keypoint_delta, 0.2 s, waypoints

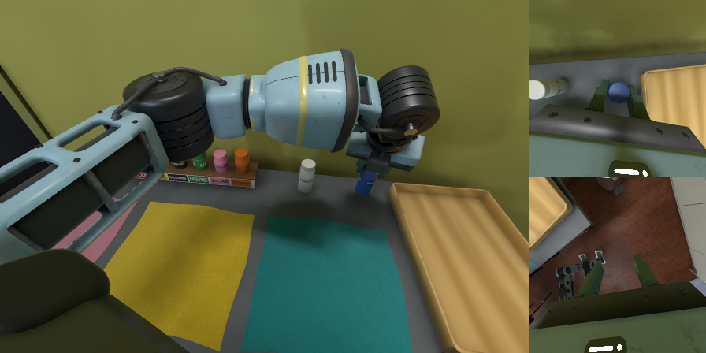R 490 266 -94, 0 100 0, 88 0 -48, 54. L 225 334 379, 19 90 38, 90 0 -43, 33. Base. Head 29 43. Camera 425, 0 68 73, 100 0 0

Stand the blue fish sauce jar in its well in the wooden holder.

R500500500 L479477487493500503503500497 B500500500
